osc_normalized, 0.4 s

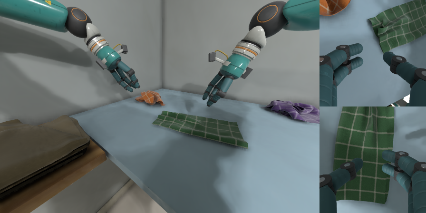R 572 -94 57, 6 41 -91, 100 -10 2, 28, tips 0 -23 146, 12 22 147, -12 22 147. L 574 184 95, 20 -57 -80, -64 -69 33, 30, tips 0 24 145, 12 -23 147, -12 -22 147. Base. Head 10 22. Camera 193 16 173, 91 16 -38, 17 -98 0

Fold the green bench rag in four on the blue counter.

[0.019, 0.109, -0.072, 0.087, -0.006, -0.074, 0.55, 0.000, 0.000, 0.000, 0.000, 0.000, 0.000, 0.000, 0.000, 0.000, 0.019, 0.063, -0.024, -0.190, -0.255, -0.318, 0.53, 0.000, 0.000, 0.000, 0.000, 0.000, 0.000, 0.000, 0.000, 0.000, 0.000, 0.000, 0.000, 0.000, 0.000]
